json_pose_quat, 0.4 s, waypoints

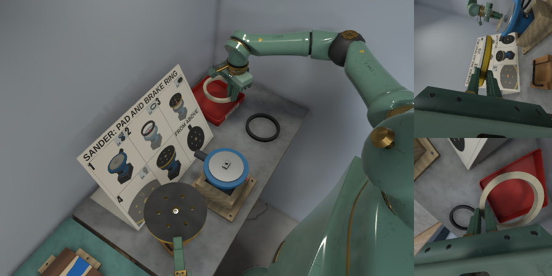R 499 -412 1013, -1 1 -100, 94 -35 -2, 10. L 351 125 1084, 63 -78 1, 0 -2 -100, 16. Base. Camera 209 309 1810, 27 -53 -81, -85 -52 6
{"right": {"position": [0.499, -0.412, 1.013], "rotation": [0.009, -0.822, -0.569, 0.001], "gripper": 0.010}, "left": {"position": [0.351, 0.125, 1.084], "rotation": [0.232, -0.238, 0.661, -0.672], "gripper": 0.016}, "base": [0.000, 0.000, 0.000]}

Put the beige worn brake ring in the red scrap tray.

{"right": {"position": [0.518, -0.440, 0.951], "rotation": [0.003, -0.821, -0.570, -0.001], "gripper": 0.000}, "left": {"rotation": [0.233, -0.238, 0.660, -0.674], "gripper": 0.000}}
